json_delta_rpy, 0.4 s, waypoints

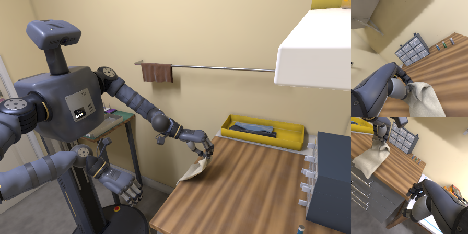R 462 -178 215, 13 17 -98, 99 4 13, 34, tips 15 23 124, 21 71 125, 4 71 125, -12 72 121, -28 74 109. L 658 60 255, 41 8 -91, -89 -17 -42, 0, tips 11 -44 122, 17 -55 126, 4 -58 125, -13 -49 122, -27 -51 109. Base. Camera 860 -591 768, -40 81 -44, 91 40 -8

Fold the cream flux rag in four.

{"right": {"position": {"x": 0.2, "y": -0.2, "z": 0.3}, "thumb": {"thumb_x": -0.8, "thumb_y": 1.0, "thumb_z": 0.0}, "index": {"index_x": 0.0, "index_y": -0.2, "index_z": 0.0}, "middle": {"middle_x": 0.0, "middle_y": -0.4, "middle_z": 0.0}, "ring": {"ring_x": 0.0, "ring_y": -0.3, "ring_z": 0.0}, "little": {"little_x": -0.2, "little_y": -0.1, "little_z": 0.0}}, "left": {"position": {"x": 20.1, "y": -3.0, "z": -14.1}, "rotation": {"roll": -0.1, "pitch": -0.1, "yaw": -0.2}, "thumb": {"thumb_x": 7.0, "thumb_y": -20.7, "thumb_z": -9.8}, "index": {"index_x": 2.9, "index_y": 17.5, "index_z": -7.1}, "middle": {"middle_x": 0.4, "middle_y": 7.7, "middle_z": -3.6}, "ring": {"ring_x": 0.0, "ring_y": -0.8, "ring_z": 0.0}, "little": {"little_x": -0.1, "little_y": -0.9, "little_z": 0.0}}, "base": {"forward": -0.2, "left": 0.0, "turn_left": 0.0}}
